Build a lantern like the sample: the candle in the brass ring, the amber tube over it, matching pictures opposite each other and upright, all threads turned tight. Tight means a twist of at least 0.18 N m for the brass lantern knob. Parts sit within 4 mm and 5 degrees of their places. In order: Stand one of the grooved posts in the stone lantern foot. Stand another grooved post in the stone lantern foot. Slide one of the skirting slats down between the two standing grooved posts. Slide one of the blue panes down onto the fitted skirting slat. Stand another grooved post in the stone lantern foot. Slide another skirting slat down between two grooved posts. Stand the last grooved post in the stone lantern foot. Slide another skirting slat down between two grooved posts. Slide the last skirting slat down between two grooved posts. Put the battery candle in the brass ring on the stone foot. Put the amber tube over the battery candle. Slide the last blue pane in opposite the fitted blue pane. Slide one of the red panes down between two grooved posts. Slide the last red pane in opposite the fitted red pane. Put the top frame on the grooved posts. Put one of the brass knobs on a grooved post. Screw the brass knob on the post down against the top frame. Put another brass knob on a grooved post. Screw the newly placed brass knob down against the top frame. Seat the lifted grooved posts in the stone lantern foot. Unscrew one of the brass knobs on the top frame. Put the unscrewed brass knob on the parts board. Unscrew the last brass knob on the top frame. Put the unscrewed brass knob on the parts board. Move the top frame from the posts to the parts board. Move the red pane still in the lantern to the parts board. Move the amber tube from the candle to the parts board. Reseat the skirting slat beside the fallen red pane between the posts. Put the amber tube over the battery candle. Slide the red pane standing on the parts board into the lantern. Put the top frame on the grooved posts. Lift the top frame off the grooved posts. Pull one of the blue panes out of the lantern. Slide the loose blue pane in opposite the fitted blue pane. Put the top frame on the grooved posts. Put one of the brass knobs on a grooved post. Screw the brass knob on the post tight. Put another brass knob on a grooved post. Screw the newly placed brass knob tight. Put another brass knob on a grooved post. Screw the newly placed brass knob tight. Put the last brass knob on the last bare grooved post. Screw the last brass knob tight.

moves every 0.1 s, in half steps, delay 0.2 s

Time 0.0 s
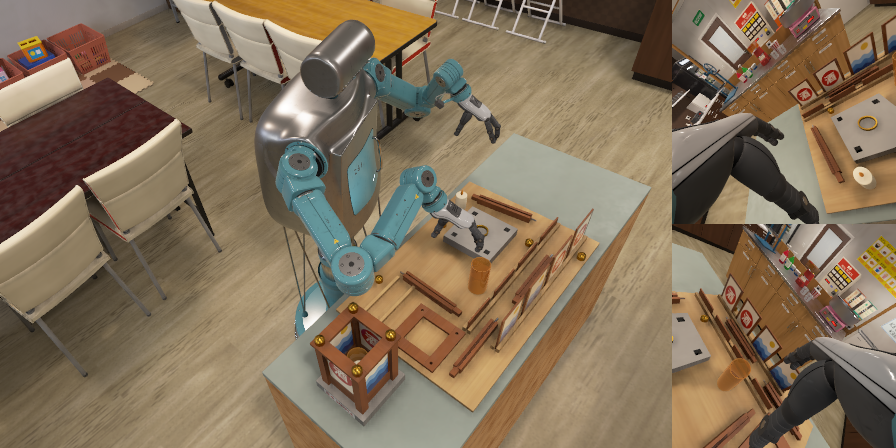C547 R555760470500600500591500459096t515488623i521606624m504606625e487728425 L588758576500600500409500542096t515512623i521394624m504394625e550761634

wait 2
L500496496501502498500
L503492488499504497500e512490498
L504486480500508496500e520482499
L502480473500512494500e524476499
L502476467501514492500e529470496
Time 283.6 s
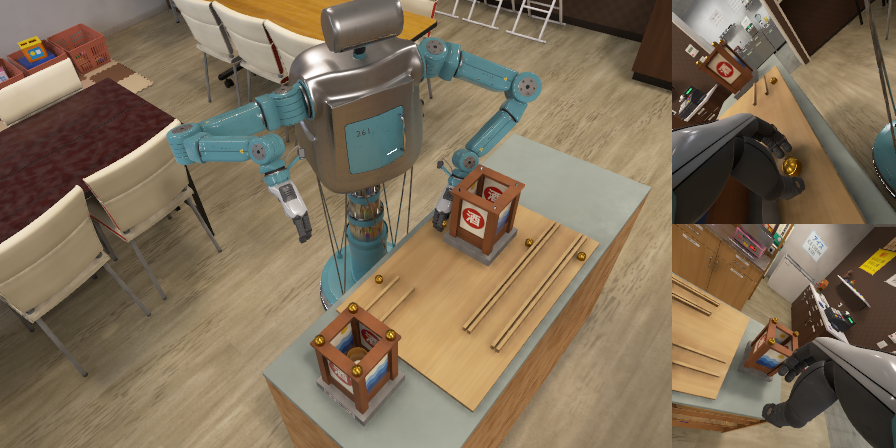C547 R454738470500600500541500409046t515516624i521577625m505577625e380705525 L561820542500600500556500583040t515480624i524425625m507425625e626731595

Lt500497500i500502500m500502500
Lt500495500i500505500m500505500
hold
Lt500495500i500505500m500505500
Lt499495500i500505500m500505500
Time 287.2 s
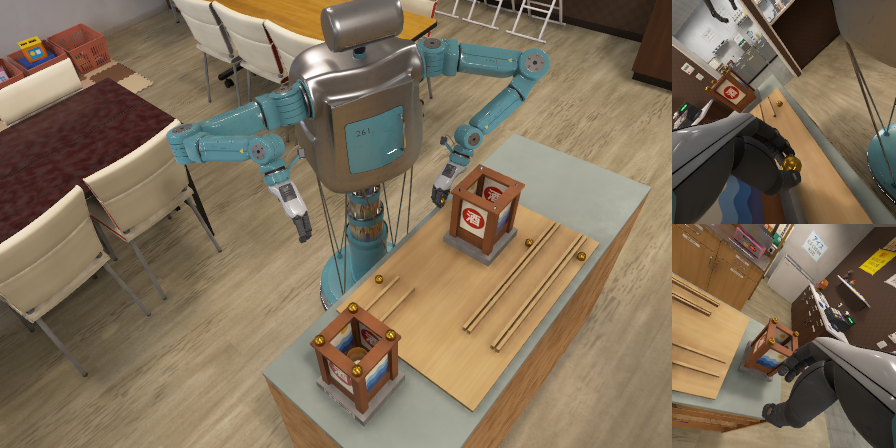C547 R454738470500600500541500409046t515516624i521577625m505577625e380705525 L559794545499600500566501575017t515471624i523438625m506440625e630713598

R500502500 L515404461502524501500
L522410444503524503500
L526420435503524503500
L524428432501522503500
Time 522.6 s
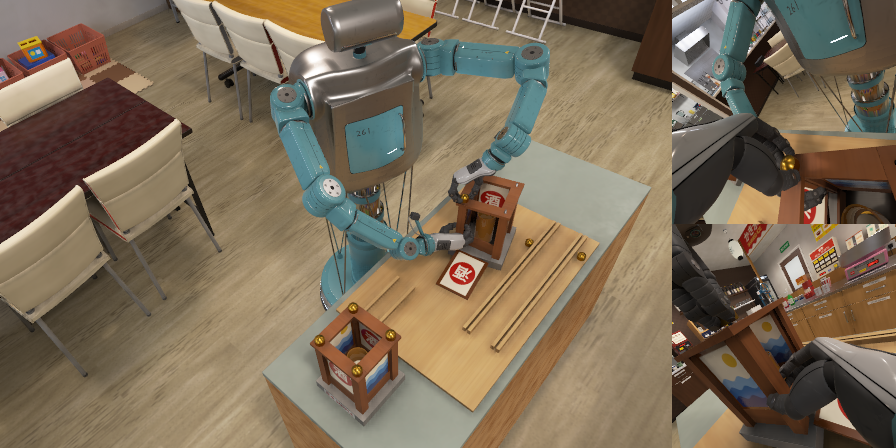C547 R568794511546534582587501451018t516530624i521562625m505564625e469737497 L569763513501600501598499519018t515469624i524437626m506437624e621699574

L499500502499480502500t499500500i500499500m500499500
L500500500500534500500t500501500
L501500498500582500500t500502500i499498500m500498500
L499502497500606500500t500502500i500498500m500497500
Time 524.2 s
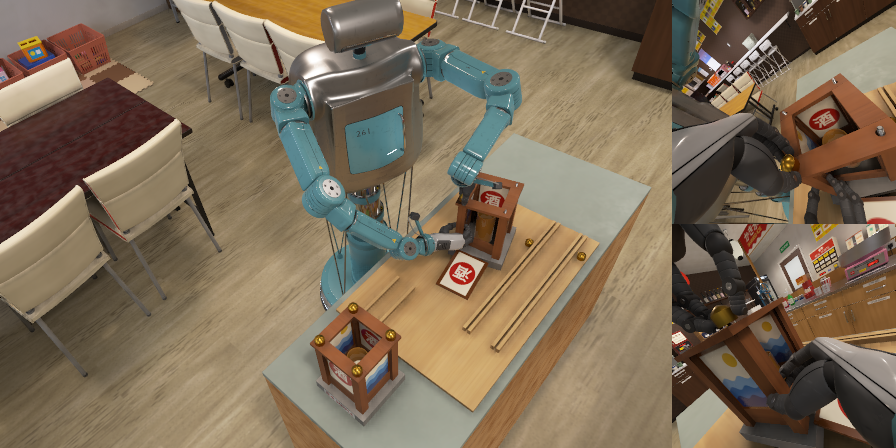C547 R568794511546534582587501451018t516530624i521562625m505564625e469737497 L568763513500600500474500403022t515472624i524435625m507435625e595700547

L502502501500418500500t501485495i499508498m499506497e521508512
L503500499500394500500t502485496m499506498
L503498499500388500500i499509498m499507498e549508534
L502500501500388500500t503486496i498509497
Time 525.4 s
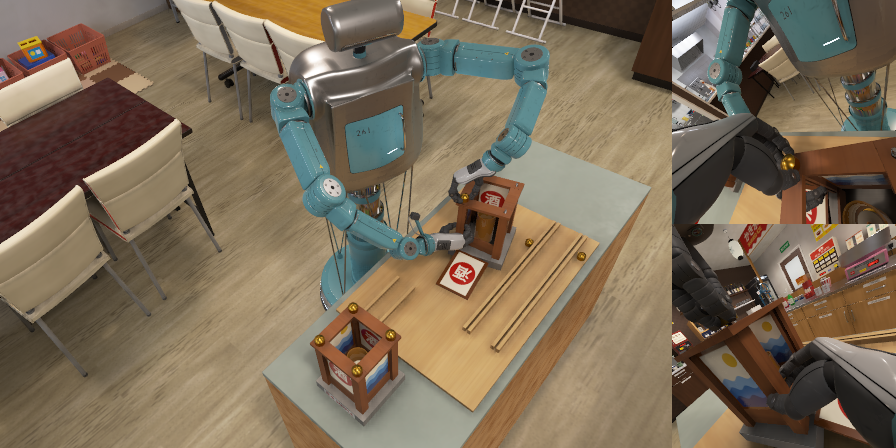C547 R568794511546534582587501451018t516530624i521562625m505564625e469737497 L569763513501600501599499514018t515469624i523436625m506437625e621699573

L497498501499462502500
Lt502493498i500505499m500501499
Lt501494499i500504499
hold
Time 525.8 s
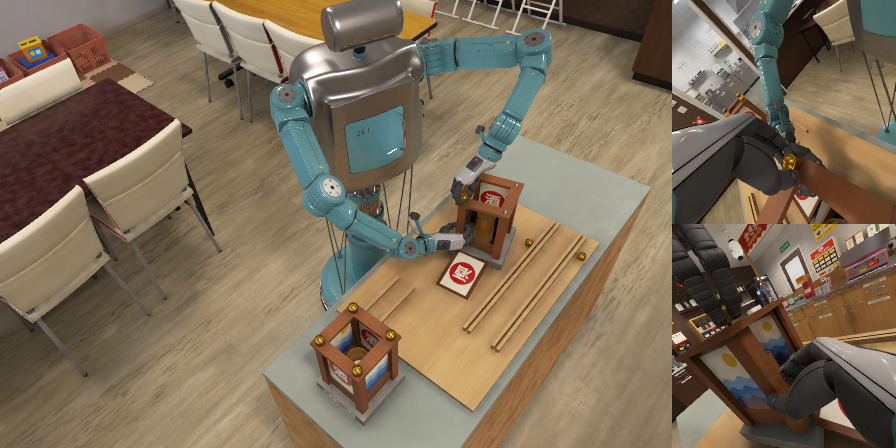C547 R568794511546534582587501451018t516530624i521562625m505564625e469737497 L569763513500600500584500555018t515469624i523436625m507437625e625693582

L499500502500502500500t501497499i499502499m500501500
L499500502500504500500t500499500i499500500m501500500
L500500500500528500500t500501500i500499500m500499500e499530491
L501500498501570498500t500502500i500498500m500498500
L501502498500600500500t500502500i500498500m500497500
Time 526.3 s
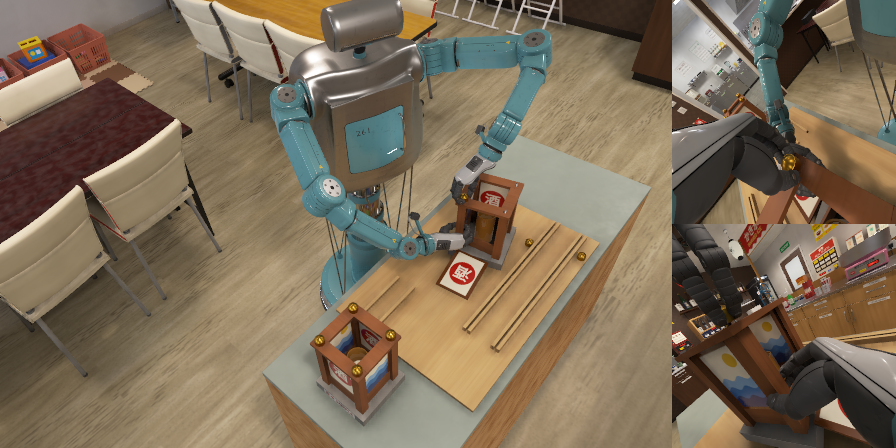C547 R568794511546534582587501451018t516530624i521562625m505564625e469737497 L569763513500600500584500554019t515470624i524435625m506437625e625693583

L499500497500610500500t500503500i500498500m500497500
L498500499500612500500t500505500i500496500m500495500e447516417
L498500499500612500500
L498500499501612498500e430498421
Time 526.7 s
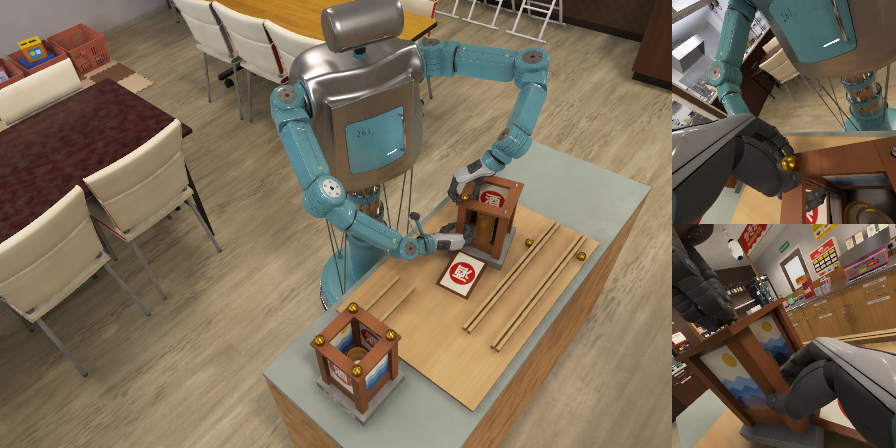C547 R568794511546534582587501451018t516530624i521562625m505564625e469737497 L569763513500600500600500493025t514473624i524433625m506434625e620703571

L500500500501612498500t501501500e427488428
L500500500501612498500t501496500i500501500
L500500500499612497500t501492499i500503500m500502500
L500500500499612497500t500495500i500504500m500504501e449486465
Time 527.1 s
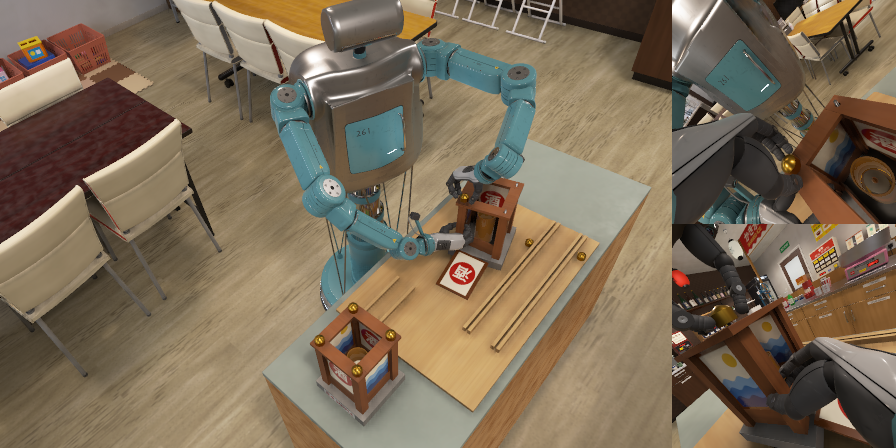C547 R568794511546534582587501451018t516530624i521562625m505564625e469737497 L569763513499600500563500422032t515477624i524430625m506430625e606703555

L500500500499612497500t500496500i500505500
L500500500499586497500i500505500m500504500
Lt500499500i500501500m500501500
L501500498500484500500t500493498i499502499m500503498
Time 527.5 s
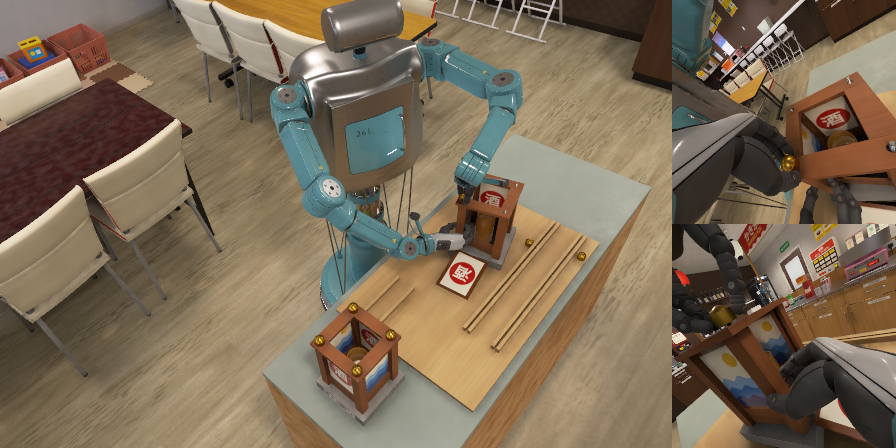C547 R568794511546534582587501451018t516530624i521562625m505564625e469737497 L569763513500600500486500401023t515471624i524433625m506433626e596701547

L501500498500432500500t501486496i499505498m500505498e512506507
L502500501500398500500t501485495i499507498m500506497
L502500501500388500500t502485496i499508498m500507498e546510531
L502500501500388500500
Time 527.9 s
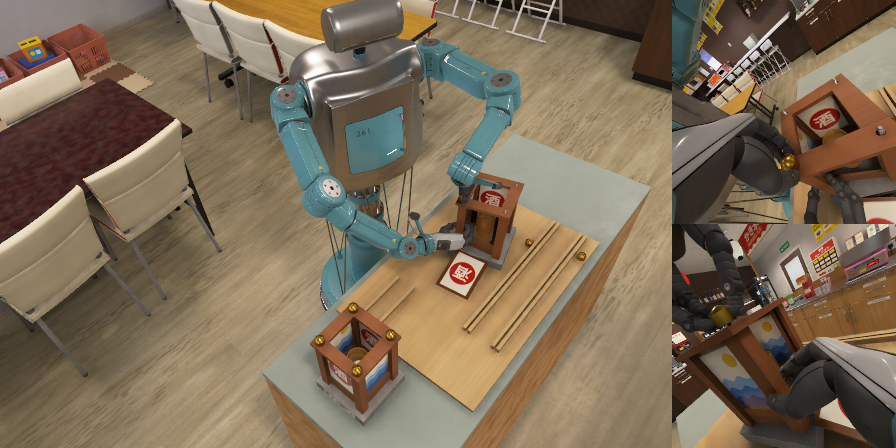C547 R568794511546534582587501451018t516530624i521562625m505564625e469737497 L568763512500600500490500400019t515469624i524435625m506435625e596701547

L502498501500388500500t503486496i499508498e565502553
L501500503499388502500
L501500503499390502500t503487496e568488574
L501498503500390500500t503488496m499505498
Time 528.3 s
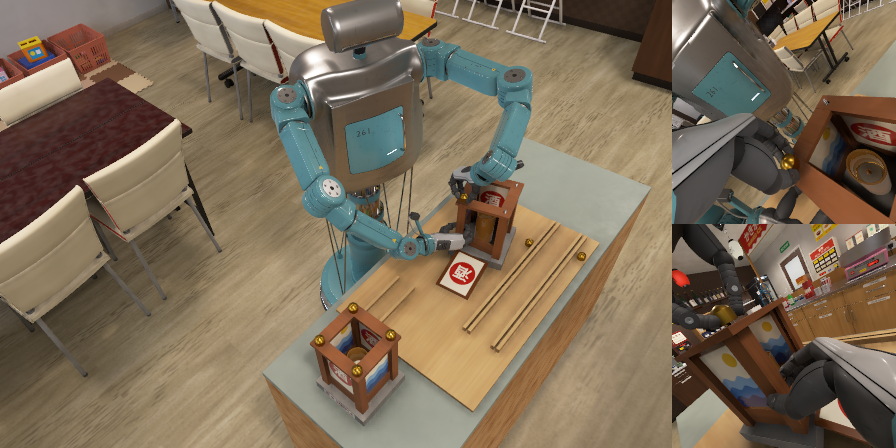C547 R568794511546534582587501451018t516530624i521562625m505564625e469737497 L569763512501600500567499425018t514468624i524435625m507436625e607703555

L499498502500388500500i499507498
L499500502499392502500t502489496e548480581
L499500502499398502500
L499498502500414500500t501492498i499505499m500503499e517458550
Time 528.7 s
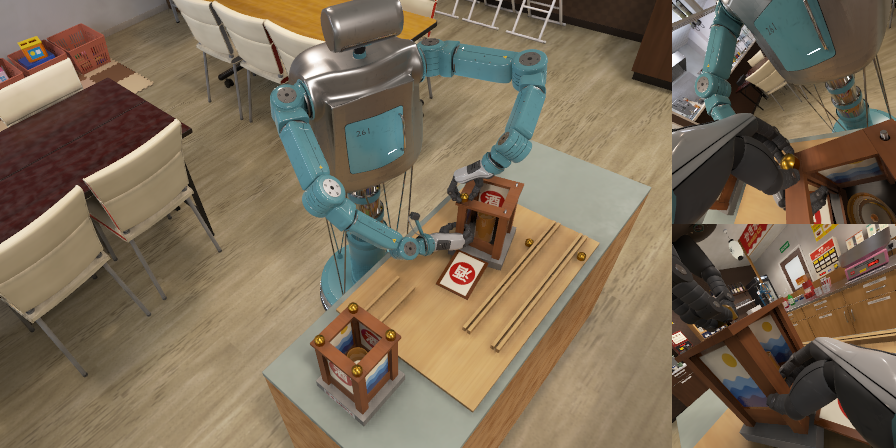C547 R568794511546534582587501451018t516530624i521562625m505564625e469737497 L569763513501600501600499498018t515468624i524435625m506436624e620700572

Ri499486495m500493497 L497498501499454502500t500498500i500501500m500501500
L497500501499502502500t500501500i500499500m500499500
L500502500500554500500i500498500m500498500e495544474
L501500498501592498500t500501500i500498500m500497500
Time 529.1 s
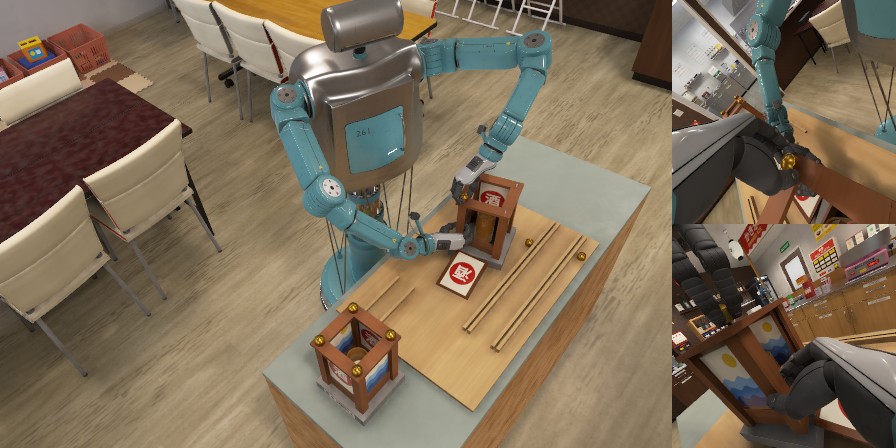C547 R568794511546534582587501451018t516530624i521562625m505564625e469737497 L569762513500600500585500553019t515469624i524435625m506436624e625694582

L501500498500610500500t500502500i500497500m500497500
L498500499500612500500t500506500i500496500m500495500e449520416
L498500499500612500500t500506500
L498500499500612500500e432502417
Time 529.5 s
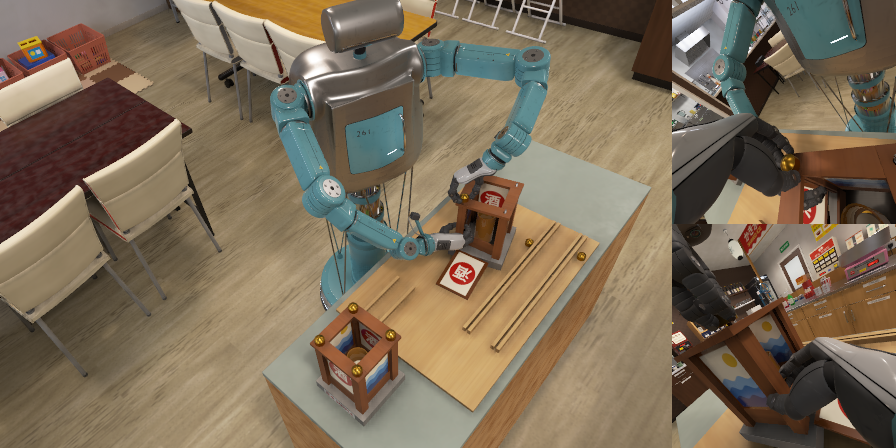C547 R568794511546534582587501451018t516530624i521562625m504564625e469737497 L569763513501600500600499499023t515471624i524433625m506433625e621702573

L498500499501612498500i499499500e427490424
L498500499501612498500t501500500i499500500m501499500
L498500499499612497500t501495500i499502500m501501500e435490447
L500500500499612497500t500497501i500503500m501502501
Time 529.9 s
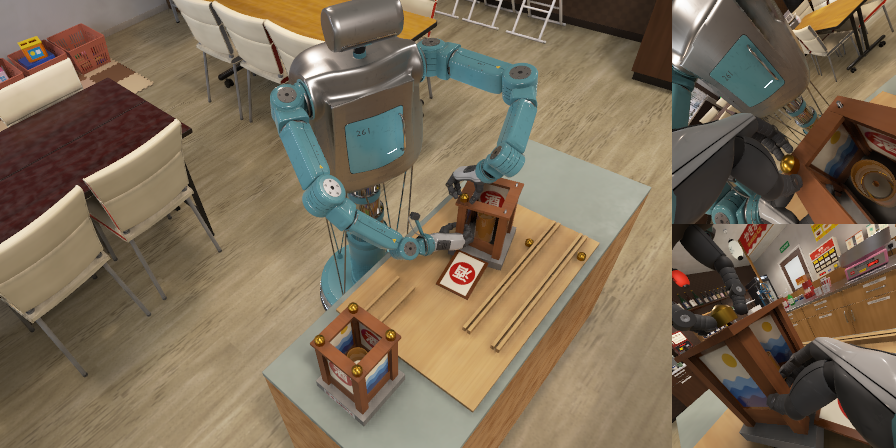C547 R568794511546534582587501451018t516530624i521562625m504564625e469737497 L569763513499600500568500427032t515476624i524429625m506429625e608703556

L500498500499612497500t500496501i500505500m500504501e457484472
L498500499501598498500t500496500i500505500m500504500
L498500499501554498500i500505500m500505500
L500500500500502500500t500496499i500501500m500502500
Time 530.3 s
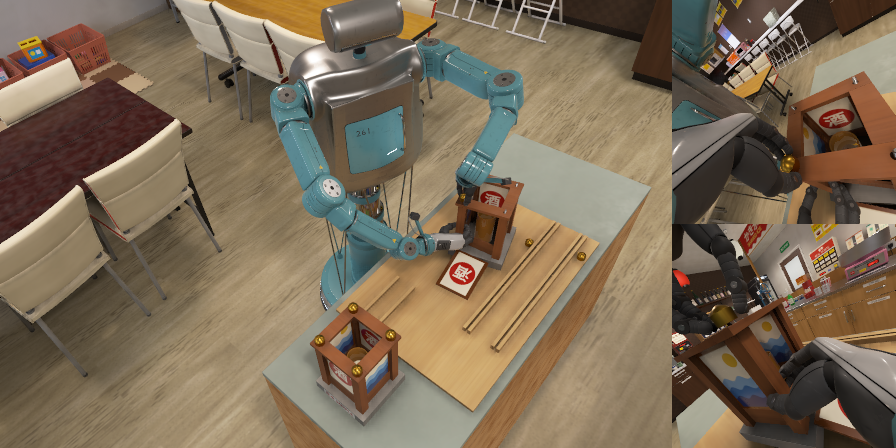C547 R568794511546534582587501451018t516530624i521562625m504564625e469737497 L569763513499600499492499400027t515473625i524432625m507431625e596701548

L502500501500444500500t501490498i500504499m500504499e512504507
L502500501500406500500t501484495i499506498m499506497
L502500501500390500500t502484495i499507498m499507497
L502500501500388500500i499508497m499508497e554508538
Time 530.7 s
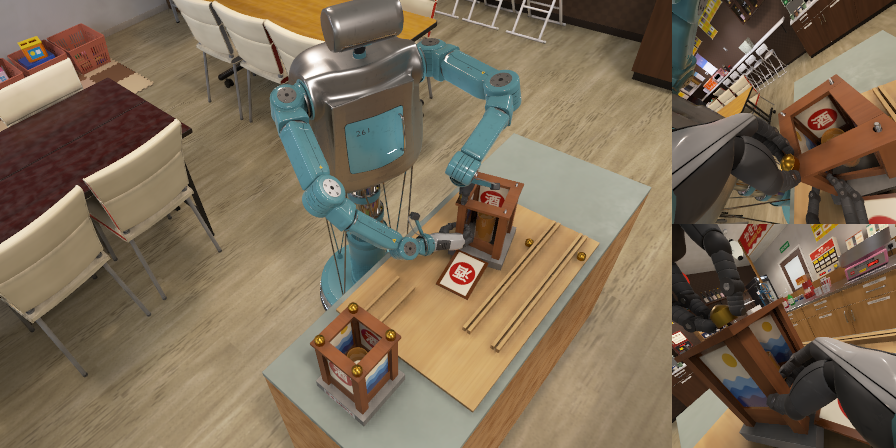C547 R568794511546534582587501451018t516530624i521562625m504564625e469737497 L568763513500600500485500401020t515470624i524435625m507435625e595701547

L502498501500388500500t503486496m500507498
L502498501500388500500i499508498e566494560
L502498501500388500500
L499498502500390500500t502487496m500505498
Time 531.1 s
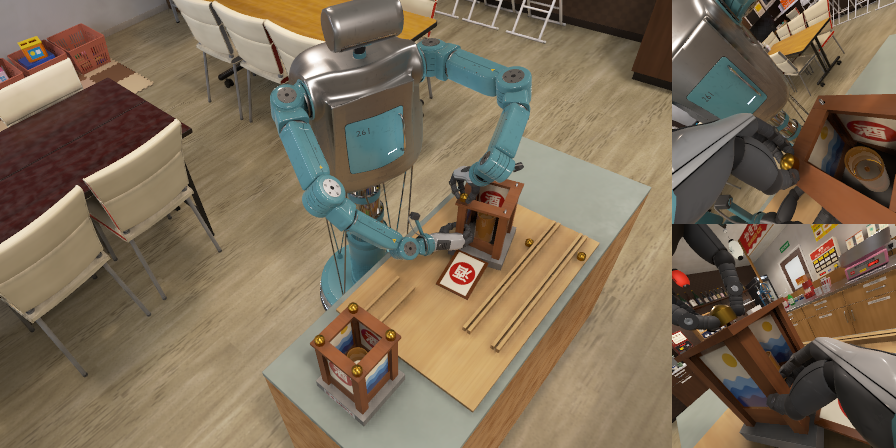C547 R568794511546534582587501451018t516530624i521562625m504564625e469737497 L569763513501600500562499421018t514468624i524436625m506436625e606703555

L499500502499390502500t501488497i498507498e561484586
L499498502497390501500t501490497i499506498m500504498
Rt502520494m500493498 L499498502497396501500t501491498m500503499
Re501500498 L499498502499406502500t501492498i499505499e522460558
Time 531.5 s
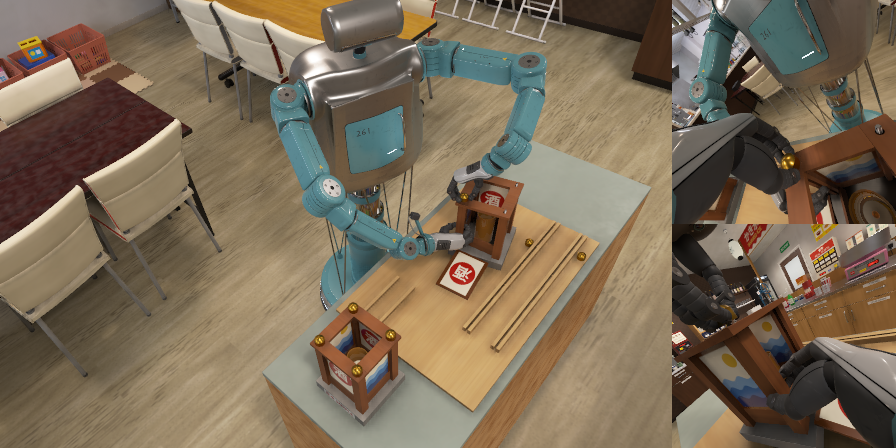C547 R568794511546534582587501451018t516530624i521562625m504564625e469737497 L569763513501600501600499491018t515468624i524435625m506436625e619701570

L497498501499440502500
L497498501499476502500m500503499
Lt501494499i499504499m500502500
Lt500496499m500501500
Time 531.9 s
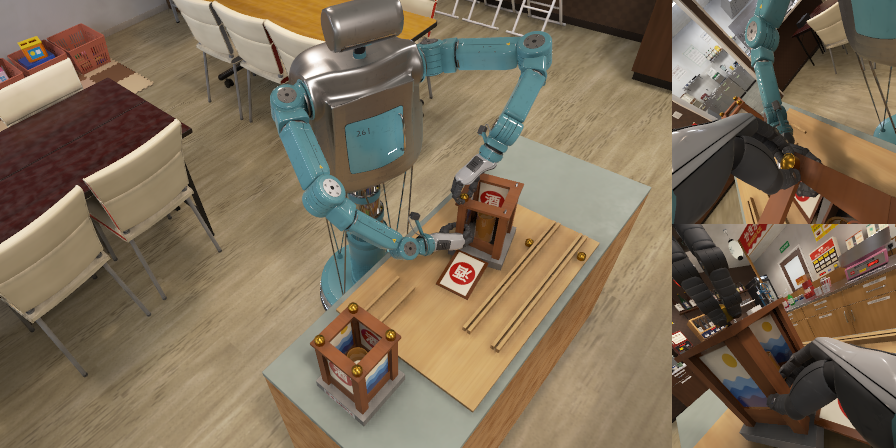C547 R568794511546534582587501451019t516529624i521562625m504564626e469737497 L569763513500600500585500553019t516469624i524435625m506436625e625694582

Lt500495499
Lt501490497i499506498m500503498
Lt501488496m500504498
L500496500i499507498m500505498
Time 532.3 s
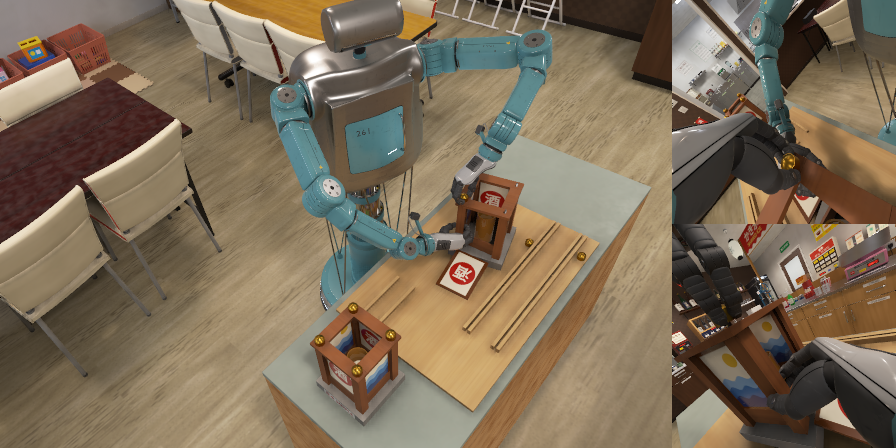C547 R568794511546534582587501451019t515529624i521562625m504563626e469737497 L569763513500600500584500555019t515470625i523435625m506436625e625694583

L500494500
L500494500t501489497
hold
hold
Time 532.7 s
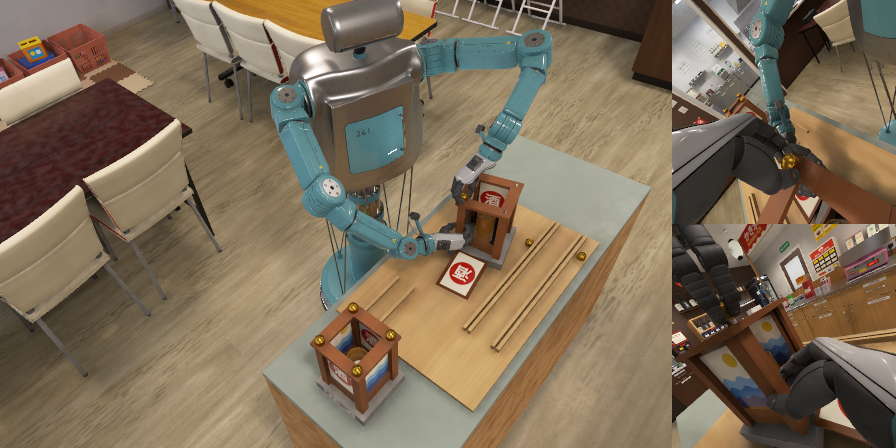C547 R568794511546534582587501451019t515529624i521562625m504563626e469737497 L569762513500600500584500554018t516469624i523435625m506436625e625693583

hold
hold
L500490500
L499476502
L503460508
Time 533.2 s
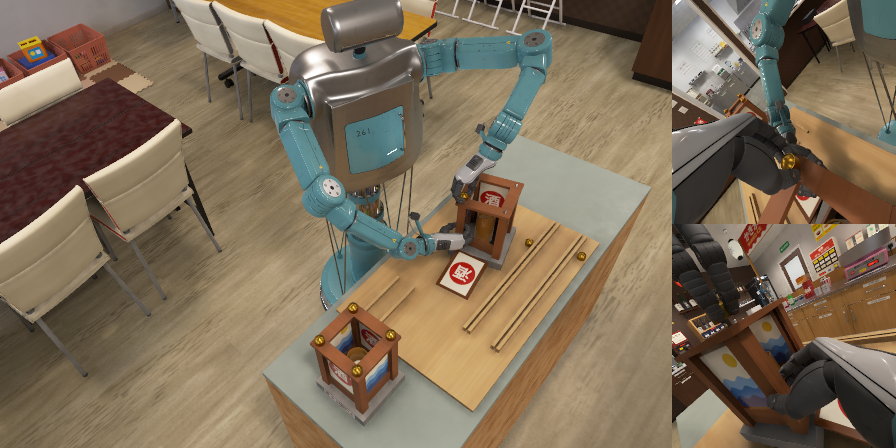C547 R568794511546534582587501451019t515529624i521562625m504563626e469737497 L569762513500600500584500554018t516469624i523435625m506436625e625693583

L510454519500498500500t500488497i499508498
L523466550500496500500t501486496i499509498m500505498
L538486579500492500500t501484495m500506498
L546498596500492500500i499510497e524514613
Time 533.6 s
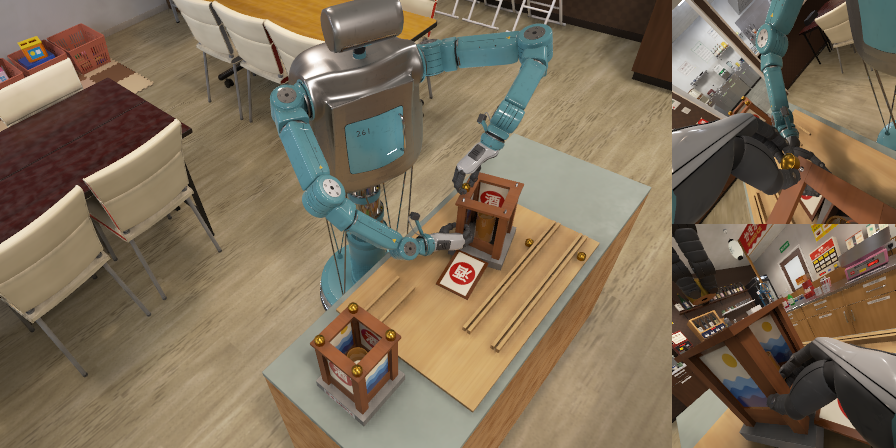C547 R568794511546534582587501451019t515529624i521562625m504563626e469737497 L570754516500600500583500555018t515469624i523435625m506436625e626691587

L547500598500492500500t501484495
L546506597503490499500
L546514597503490499500
L545528593502490501500
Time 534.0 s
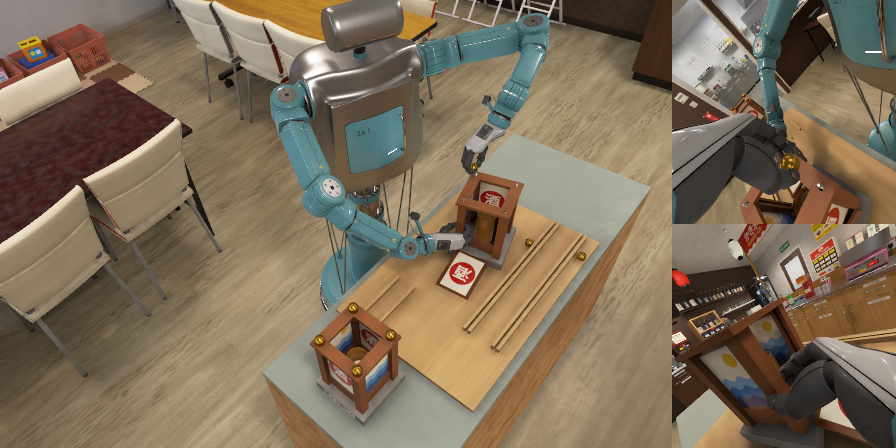C547 R568794511546534582587501451019t515529624i521562625m504563626e469737497 L580753536500600499580501560017t515468624i524436625m507437625e631694609

L543546588502490501500
L537566577502490501500
L530580566501490498500
L523590550501490498500
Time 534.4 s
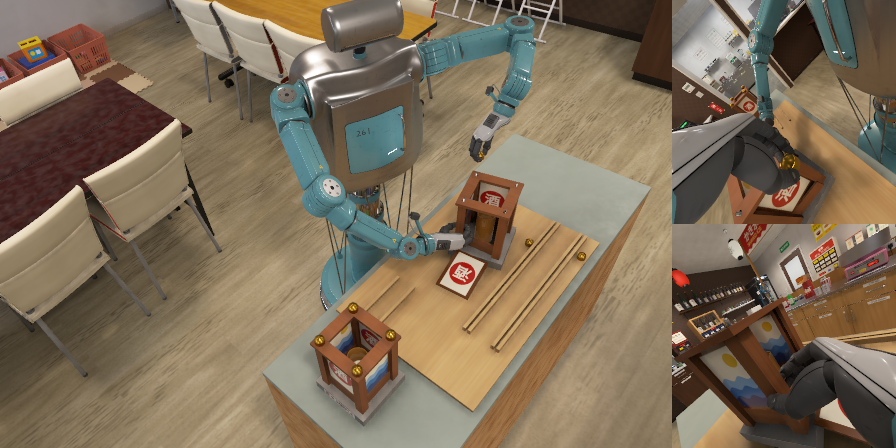C547 R568794511546534582587501451019t515529624i521562625m504563626e469737497 L589761555500600500575501567017t515468624i524436625m507436625e628707635

L519598540503490499500e484506530
L516602530502490501500e498490506
L514604525500490500500e509482488
L512604524501492498500e517486472
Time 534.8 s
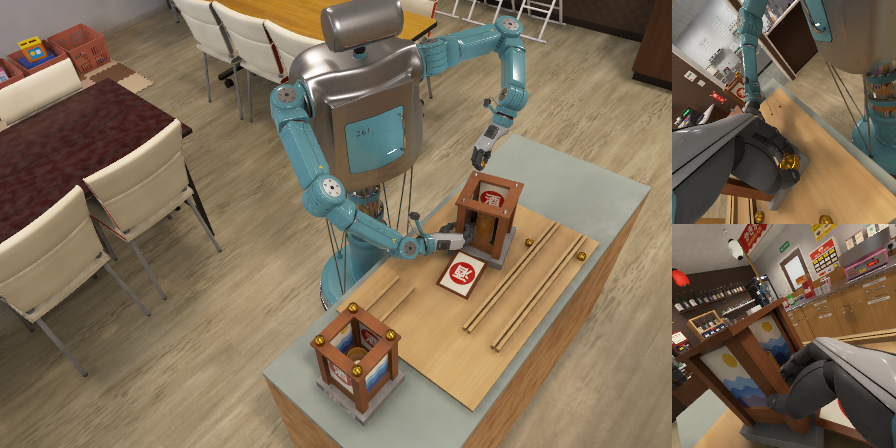C547 R568794511546534582587501451019t515529624i521562625m504563626e469737497 L594780565500600500569500572017t515468624i524436625m507436625e622713648

L511604521501492498500t503484495e520498461
L508596518500492500500e519508456
L507584516e518514455
L505572510498496499500e512516458
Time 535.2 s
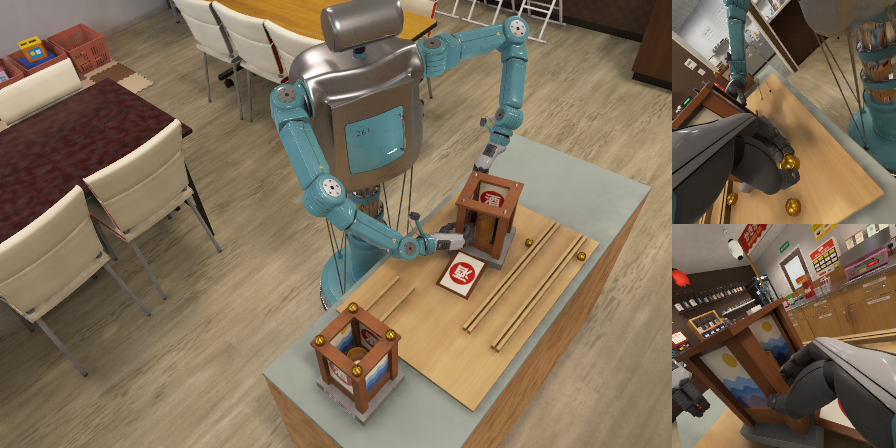C547 R568794511546534582587501451019t516529624i521562625m504563626e469737497 L596803570500600501565500576017t515468624i524436625m507437625e625711643

L503558503e508522462
L502534501e504518480
hold
hold
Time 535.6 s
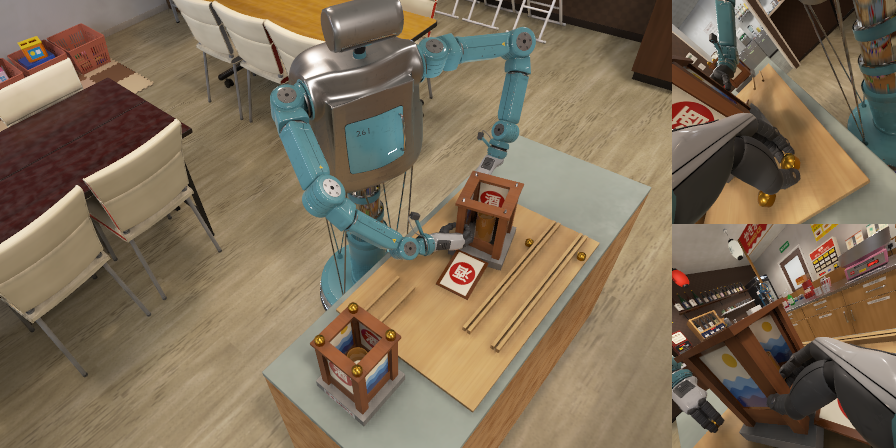C547 R568794511546534582587501451019t516529624i521562625m504563626e469737497 L597817572500600500563500578017t515468624i524436625m507437625e628714634

hold
hold
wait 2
L500510500
L500518500
